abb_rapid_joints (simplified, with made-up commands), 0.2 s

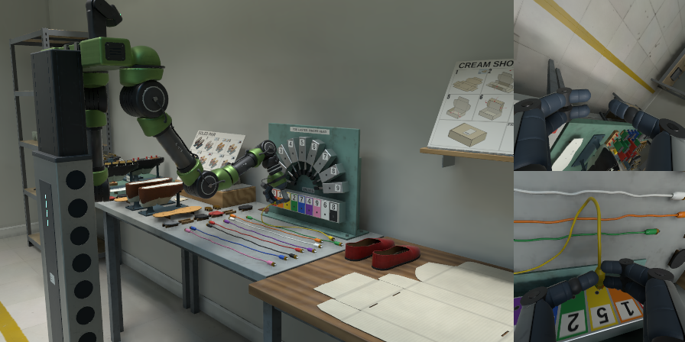R joints -4 30 82 -27 -98 -96, 679 -199 91, 17 24 -96, -13 97 21, 4, tips 0 -10 126, 12 10 131, -12 11 131. L joints 69 0 121 -45 -69 -132, 142 703 141, -13 45 -88, -45 76 46, 23, tips 0 20 130, 12 -19 130, -12 -19 130. Torso joints 597. Base. Camera -634 -1623 564, 64 75 -17, 76 -65 -1
T_ROB_R: MoveAbsJ [-3.8,29.6,81.8,-27.4,-98.3,-95.6], v10, fine, tool0;
T_ROB_R: g_MoveTo 3.5;
T_ROB_R: Set_thumb [0.0,-9.7,125.7];
T_ROB_R: Set_index [11.5,10.4,130.7];
T_ROB_R: Set_middle [-11.5,11.4,131.1];
T_ROB_L: MoveAbsJ [69.5,-0.5,121.2,-45.2,-68.8,-132.3], v10, fine, tool0;
T_ROB_L: g_MoveTo 22.6;
T_ROB_L: Set_thumb [0.0,20.4,129.6];
T_ROB_L: Set_index [11.5,-19.3,130.2];
T_ROB_L: Set_middle [-11.5,-19.3,130.2];
Set_torso [597.0];
Set_base [0.0,0.0,0.0];

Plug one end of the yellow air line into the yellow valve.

T_ROB_R: MoveAbsJ [-3.7,32.1,75.0,-27.2,-95.8,-92.7], v150, fine, tool0;
T_ROB_R: g_MoveTo 0.0;
T_ROB_R: Set_thumb [0.0,5.7,115.1];
T_ROB_R: Set_index [11.5,-4.8,120.4];
T_ROB_R: Set_middle [-11.5,-5.7,120.2];
T_ROB_L: g_MoveTo 23.0;
T_ROB_L: Set_thumb [0.0,20.6,129.6];
T_ROB_L: Set_index [11.5,-19.5,130.4];
T_ROB_L: Set_middle [-11.5,-19.5,130.4];
Set_base [0.1,0.1,0.0];
